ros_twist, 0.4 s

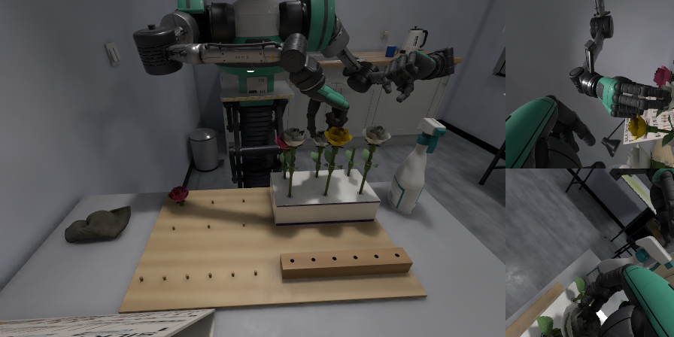R 409 133 1013, 0 0 -100, -20 98 0, 37, tips 15 20 124, 24 71 125, 7 73 125, -10 40 65, -21 39 58. L 422 292 1108, 73 -52 -45, 24 81 -53, 10, tips 15 -29 124, 15 -65 125, 6 -43 74, -10 -40 66, -22 -39 59. Base. Camera 961 -97 1272, -84 6 -54, 9 100 -3

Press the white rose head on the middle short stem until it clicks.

right_twist: {linear: {x: -0.002, y: 0.000, z: -0.026}, angular: {x: 0.00, y: 0.00, z: 0.00}}
right_gripper: {position: 0.021}
right_thumb: {thumb_x: 0.000, thumb_y: 0.000, thumb_z: 0.000}
right_index: {index_x: 0.000, index_y: 0.000, index_z: 0.000}
right_middle: {middle_x: 0.000, middle_y: 0.000, middle_z: 0.000}
right_ring: {ring_x: 0.000, ring_y: 0.003, ring_z: -0.003}
right_little: {little_x: 0.000, little_y: 0.000, little_z: 0.000}
left_twist: {linear: {x: 0.000, y: 0.000, z: 0.000}, angular: {x: 0.00, y: 0.00, z: 0.00}}
left_gripper: {position: 0.010}
left_thumb: {thumb_x: 0.000, thumb_y: 0.000, thumb_z: 0.000}
left_index: {index_x: 0.000, index_y: 0.000, index_z: 0.000}
left_middle: {middle_x: 0.000, middle_y: 0.000, middle_z: 0.000}
left_ring: {ring_x: 0.000, ring_y: 0.000, ring_z: 0.000}
left_little: {little_x: 0.000, little_y: 0.000, little_z: 0.000}
cmd_vel: {linear: {x: 0.000, y: 0.000}, angular: {z: 0.000}}
